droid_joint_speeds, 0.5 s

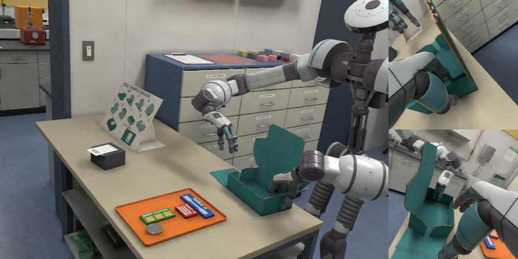R joints 61 52 -56 95 118 -61 -56, 623 -153 155, -12 36 -92, 17 92 34, 102, tips 22 -4 153, 30 117 155, 6 119 155. L joints 44 46 -44 103 84 -72 -53, 571 164 35, 0 0 -100, -1 100 0, 3, tips 21 -49 151, 29 -72 153, 6 -73 154. Torso joints 549. Base. Camera 1572 1038 759, -51 -79 -33, -85 51 9

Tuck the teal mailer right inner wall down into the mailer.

[0.39, -0.33, -0.41, -0.48, -0.12, -0.95, 0.19, 0.33, -0.001, 0.022, 0.000, 0.000, -0.019, 0.000, 0.000, -0.014, 0.000, 0.00, 0.00, 0.00, 0.01, 0.00, 0.00, 0.01, 1.00, 0.001, -0.002, -0.002, 0.000, -0.003, 0.001, -0.001, 0.001, -0.002, -0.001, 0.000, 0.000, 0.000]
